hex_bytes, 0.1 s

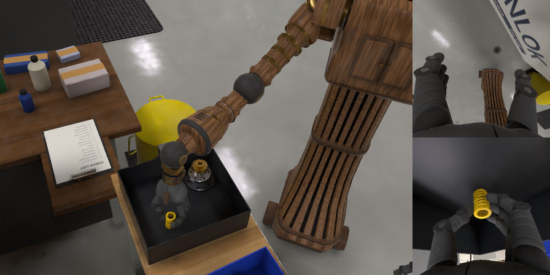R -53 1074 659, -4 96 -28, 97 -3 -26, 27, tips 0 -21 144, 23 17 145, 0 23 147, -23 17 146. L 637 987 434, 0 100 0, -94 0 35, 126, tips 0 76 145, 23 -74 147, 0 -74 147, -23 -74 147. Camera 1125, 4 73 68, 100 -5 0

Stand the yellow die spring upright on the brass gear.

8097F4800801800802E75800800800800800800800800800800800800809807801800800802000800800800800800800800800800800800800
